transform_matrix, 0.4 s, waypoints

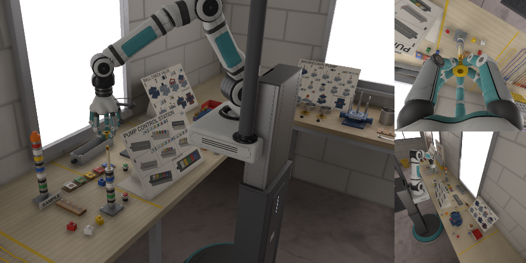R 386 409 1123, 0 0 -100, 53 85 0, 24, tips 0 -19 146, 20 -6 146, 12 16 146, -12 17 145, -19 -6 145. Base. Camera -506 1332 1744, 44 -79 -43, -86 -51 4
matrix: -0.848 0.530 0.000 0.386 0.530 0.848 -0.001 0.409 0.000 0.000 -1.000 1.123; gripper: 0.024; thumb: 0.000 -0.019 0.146; index: 0.020 -0.006 0.146; middle: 0.012 0.016 0.146; ring: -0.012 0.017 0.145; little: -0.019 -0.006 0.145
base: 0.000 0.000 0.000

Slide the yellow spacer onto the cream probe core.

matrix: -0.848 0.529 0.000 0.385 0.529 0.848 -0.001 0.408 0.000 0.000 -1.000 1.048; gripper: 0.009; thumb: 0.000 -0.005 0.138; index: 0.000 0.000 0.134; middle: -0.001 -0.001 0.134; ring: 0.001 0.001 0.134; little: 0.001 -0.002 0.134
